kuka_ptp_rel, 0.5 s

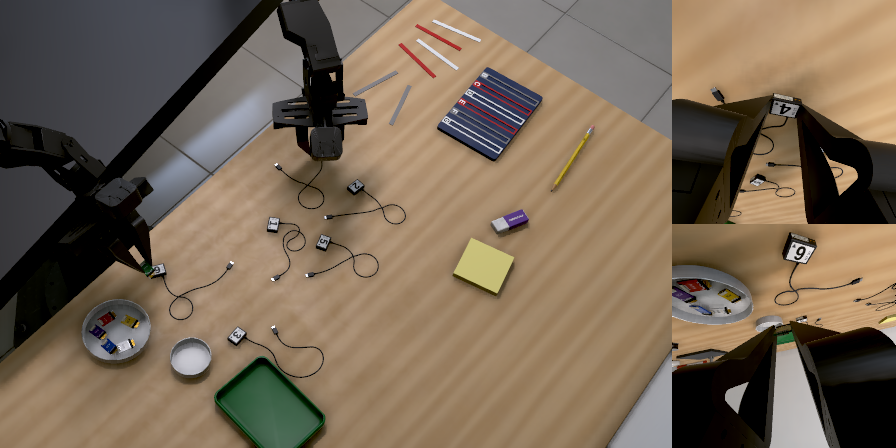R joints 62 11 127 -67 47 121, 353 -211 77, 71 -10 -70, 14 99 1, 14. L joints 41 36 80 0 61 -13, 443 143 30, 4 -2 -100, 80 59 1, 24. Camera 875 -709 1279, -22 50 -84, 86 51 7

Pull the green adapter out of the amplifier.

R: PTP_REL {A1 -8.08, A2 -6.18, A3 15.50, A4 -14.22, A5 -7.09, A6 10.89}
R: GRIP(4.0)
L: PTP_REL {A1 -1.49, A2 -4.20, A3 8.74, A4 4.91, A5 -10.23, A6 -23.45}
L: GRIP(14.1)
